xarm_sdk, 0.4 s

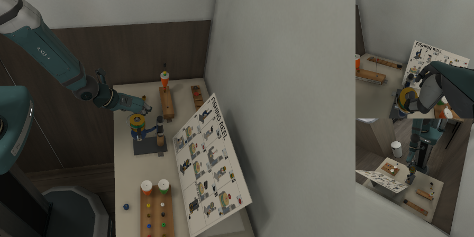R 499 138 225, 9 36 -93, 98 -21 1, 17, tips 17 24 107, 17 70 107, 6 43 74. Base. Camera 574 -512 973, 7 63 -77, 100 -7 4
arm.set_servo_cartesian([498.6, 137.7, 224.9, 179.3, -21.4, 78.3])
arm.set_gripper_position(152)
arm.move_thumb(17.0, 24.3, 106.5)
arm.move_index(16.9, 69.6, 107.5)
arm.move_middle(5.8, 43.3, 73.8)
base.move(0.0, 0.0, 0.0)

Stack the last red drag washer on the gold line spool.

arm.set_servo_cartesian([498.9, 137.3, 226.7, 180.1, -20.0, 78.9])
arm.move_thumb(16.9, 24.4, 106.5)
arm.move_index(16.6, 69.6, 107.4)
arm.move_middle(5.8, 43.7, 73.5)
